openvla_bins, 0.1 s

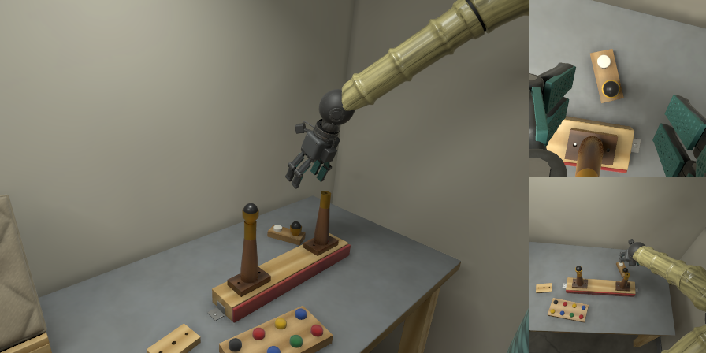R 117 0 998, -26 73 63, 81 -19 56, 85. Camera 581, 3 -93 -36

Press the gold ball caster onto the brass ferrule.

125 142 139 123 134 127 193
